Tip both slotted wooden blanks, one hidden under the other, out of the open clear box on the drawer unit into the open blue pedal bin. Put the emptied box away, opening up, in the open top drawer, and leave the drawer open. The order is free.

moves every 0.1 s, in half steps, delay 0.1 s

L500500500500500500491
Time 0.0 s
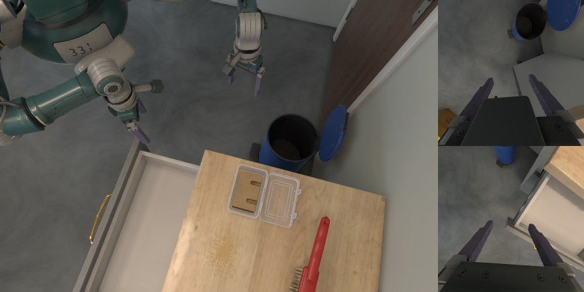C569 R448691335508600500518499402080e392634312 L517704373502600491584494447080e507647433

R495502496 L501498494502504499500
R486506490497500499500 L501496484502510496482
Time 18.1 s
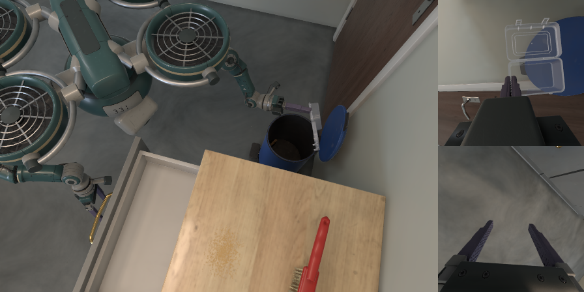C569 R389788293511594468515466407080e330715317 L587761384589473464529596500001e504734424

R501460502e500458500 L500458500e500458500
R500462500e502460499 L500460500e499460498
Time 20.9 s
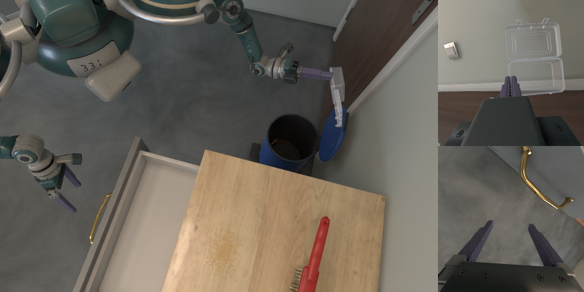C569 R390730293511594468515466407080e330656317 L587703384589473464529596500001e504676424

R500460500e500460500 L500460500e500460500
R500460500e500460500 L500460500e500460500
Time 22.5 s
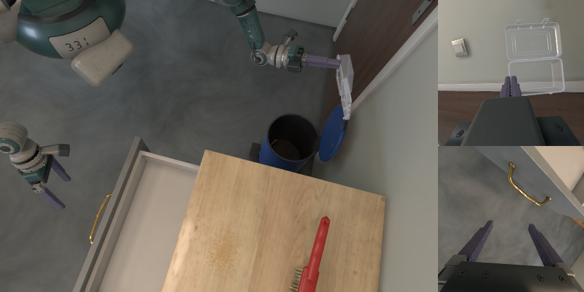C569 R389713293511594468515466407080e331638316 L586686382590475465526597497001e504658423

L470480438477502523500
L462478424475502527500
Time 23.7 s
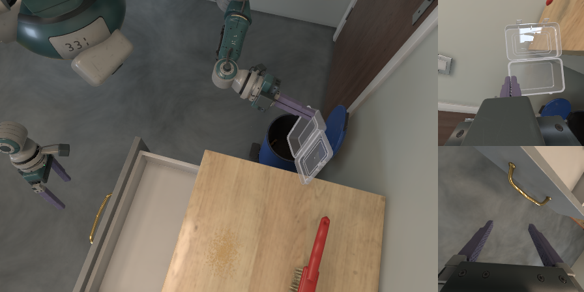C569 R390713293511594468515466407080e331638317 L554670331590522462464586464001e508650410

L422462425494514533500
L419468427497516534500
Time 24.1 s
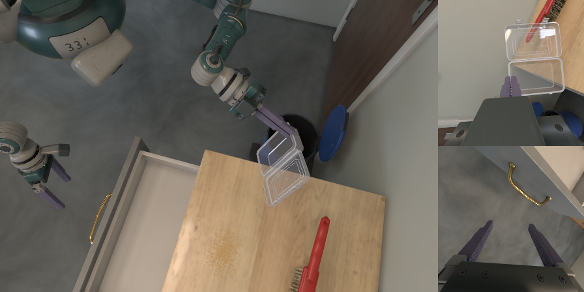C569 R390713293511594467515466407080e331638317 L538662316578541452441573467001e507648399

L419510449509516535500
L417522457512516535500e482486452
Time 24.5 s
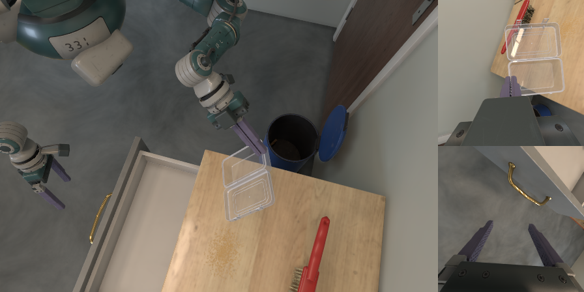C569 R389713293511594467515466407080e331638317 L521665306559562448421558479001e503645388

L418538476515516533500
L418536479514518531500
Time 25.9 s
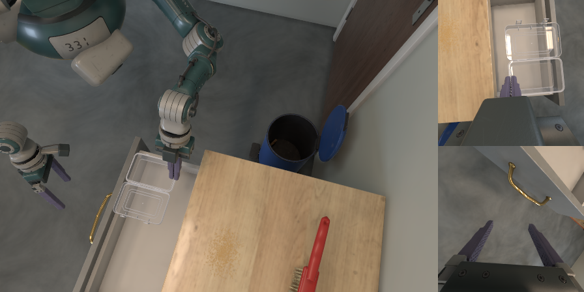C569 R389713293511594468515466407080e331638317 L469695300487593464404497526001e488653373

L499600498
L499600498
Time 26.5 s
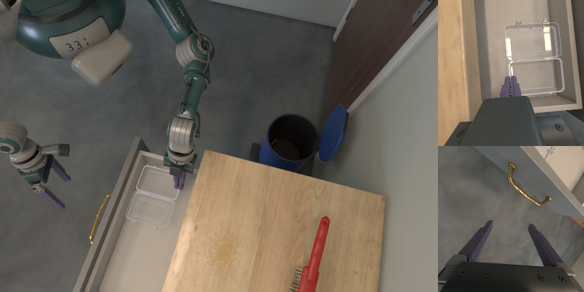C569 R389713293511594468515466407080e331638317 L469723300487593465404496526001e483664376

L500524500
L500512500
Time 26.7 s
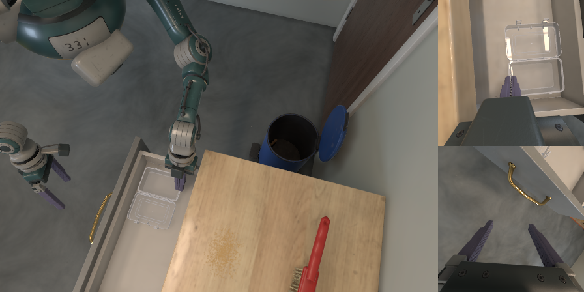C569 R390713293511594468515466407080e331638317 L468727300487593465404496526001e481666376

hold
hold
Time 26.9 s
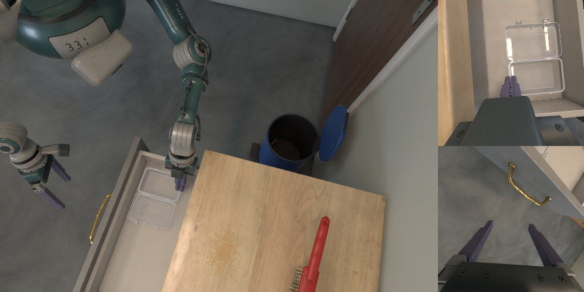C569 R390713293511594468515466407080e331638317 L469728300487593465404496526001e481666376

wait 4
L501500502
hold
hold
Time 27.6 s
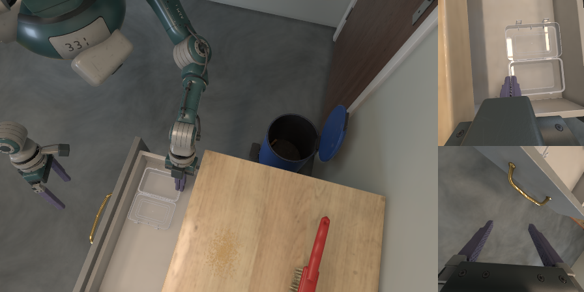C569 R389713293511594468515466407080e331638317 L469728300487593465404496526001e481666376

hold
L500500500500500500517
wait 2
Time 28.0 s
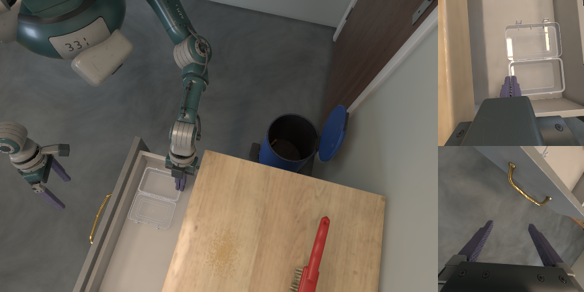C569 R390713293511594468515466407080e331638317 L469728300487593465404496526001e481666376

hold
hold
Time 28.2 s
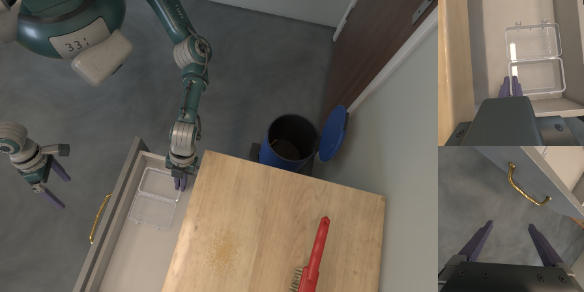C569 R390713293511594468515466407080e331638317 L469728300487593465404496526010e481666376

hold
L500496500
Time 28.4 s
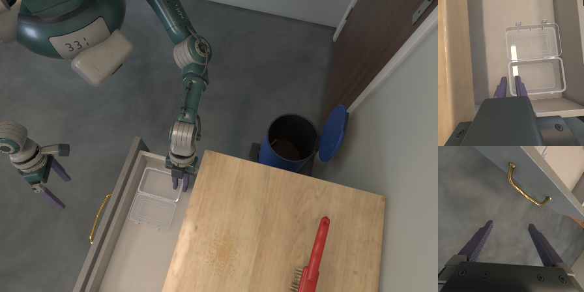C569 R390713293511594468515466407080e331638317 L469728300487593465404496526018e481666376

L501488502
L501474504500500500505e518490505
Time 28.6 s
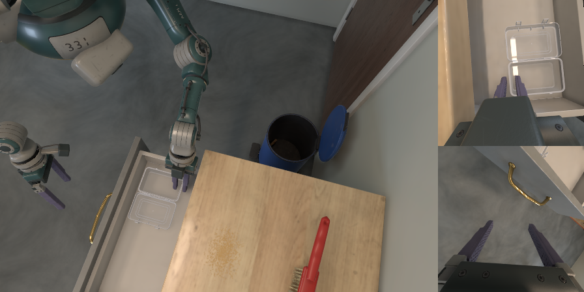C569 R389713293511594468515466407080e331638317 L469728300487593465404496526018e481666376

L500460507
L496444512500500500526
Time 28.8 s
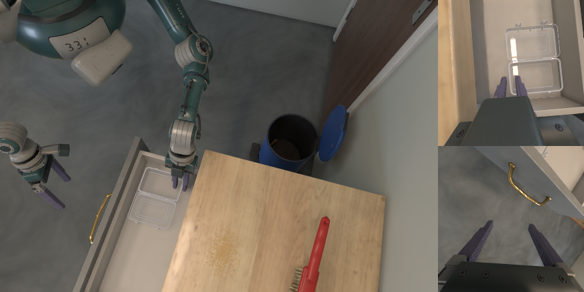C569 R389713293511594468515466407080e331638317 L469725300487593465404496526018e482666377

L491432518
L490424524500500500540
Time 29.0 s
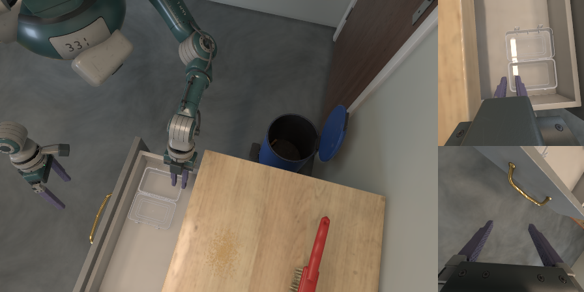C569 R390713293511594468515466407080e330639317 L468720301487593465404496526021e485664378

L489420530500500500540
L488424532501500502540
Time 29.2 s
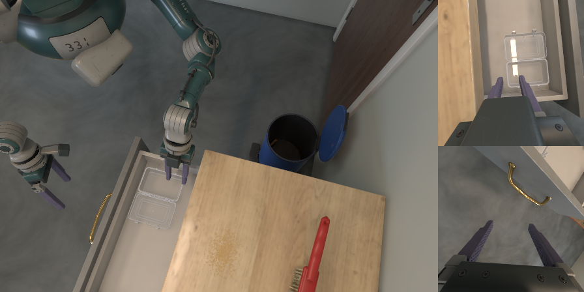C569 R389713293511594468515466407080e330639317 L467712304487593464404497526039e488663379

L491434530
L495448525
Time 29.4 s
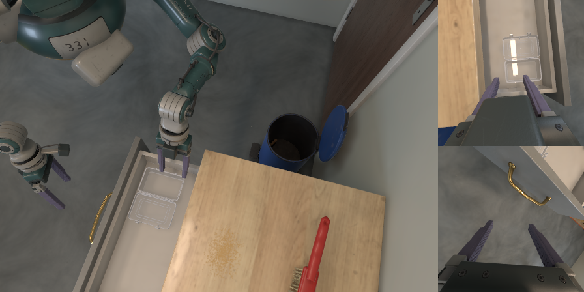C569 R390713293511594468515466407080e330639317 L466704307487593464404497526057e490661380

L498464518
L498478511
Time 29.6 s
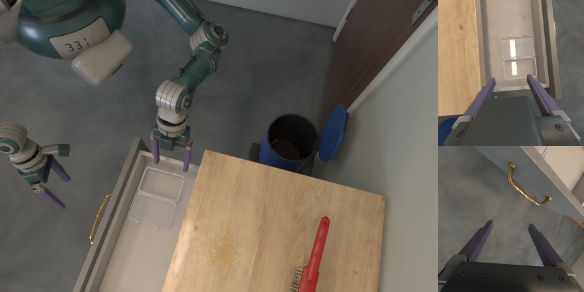C569 R390713293511594468515466407080e330639317 L466698310487593464403496526075e492659381

hold
hold
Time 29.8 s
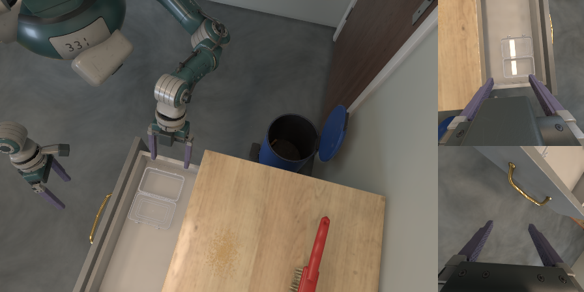C569 R390713293511594468515466407080e330639317 L466696311487593465404496526079e493658381

hold
hold
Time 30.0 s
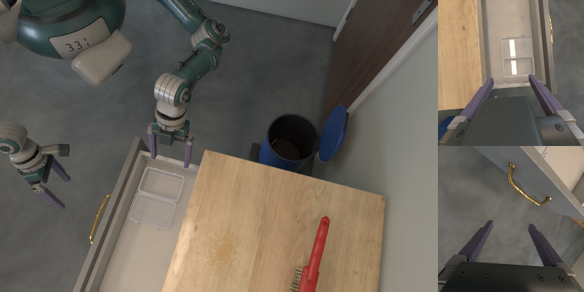C569 R390713293511594468515466407080e330639317 L466695311487593465404496526079e493658381

hold
hold
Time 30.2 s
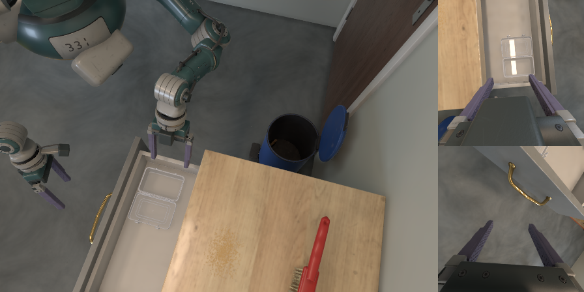C569 R390713293511594468515466407080e330639317 L466695311487593465404496526079e493658381

hold
hold
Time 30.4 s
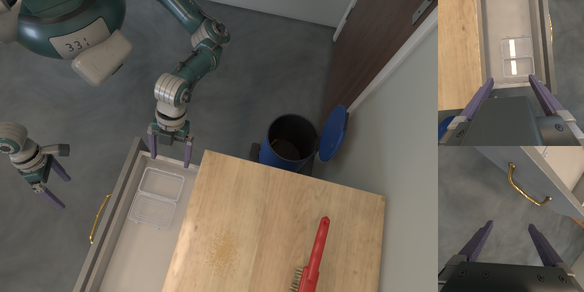C569 R390713293511594468515466407080e331639317 L466695311487593465404496526079e493658381

hold
hold
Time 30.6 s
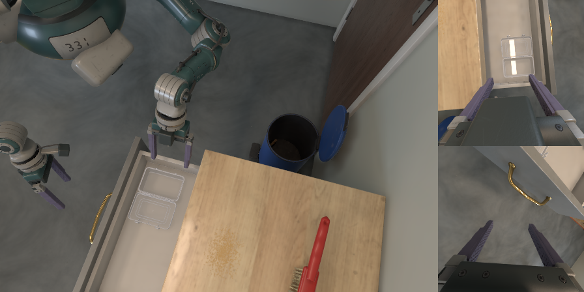C569 R390713293511594468515466407080e331639317 L466696311487593465404496526079e493658381

done
